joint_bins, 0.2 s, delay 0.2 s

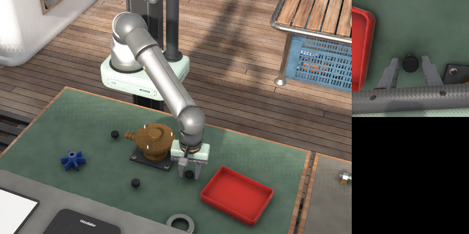R joints -28 56 29 66 -26 65 -135, 525 447 26, 0 0 -100, 20 -98 0, 38. Torso joints 343. Camera 1408 740 1081, -70 -27 -66, -37 93 1

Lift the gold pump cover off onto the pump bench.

128 113 126 138 125 123 136 134 128
